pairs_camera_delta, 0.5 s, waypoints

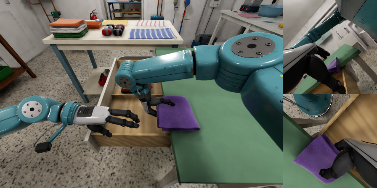R 109 62 447, 95 22 22, -31 66 68, 53, tips 15 14 124, 21 80 125, 4 84 125. L -63 113 343, 61 55 56, -79 44 42, 96, tips 15 13 123, 21 -105 124, 4 -106 125. Base. Head 0 46. Camera 1217, 0 -70 -72

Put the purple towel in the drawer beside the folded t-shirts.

R: position x=-2 y=+4 z=+5 grip=-15 thumb thumb_x=+0 thumb_y=+6 thumb_z=+0 index index_x=+0 index_y=-10 index_z=+0 middle middle_x=+0 middle_y=-10 middle_z=+0 | L: thumb thumb_x=+0 thumb_y=-1 thumb_z=+1 index index_x=+0 index_y=+0 index_z=+0 middle middle_x=+0 middle_y=+0 middle_z=+1 | base forward=+0 left=+0 turn_left=+0.0 | head pan=-0.1 tilt=-0.1
